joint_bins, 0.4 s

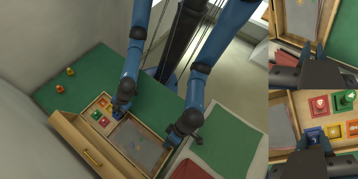R joints -29 26 70 -11 -80 32, 605 34 57, 34 -2 -94, -4 -100 1, 32. L joints 15 12 98 5 -89 -104, 569 323 93, 37 0 -93, -93 1 -37, 18. Torso joints 674. Base. Camera 757 223 804, -39 -25 -89, -63 78 6

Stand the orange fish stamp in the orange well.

128 129 140 129 115 125 135 128 128 128 128 128 128 48 128 128 128 128
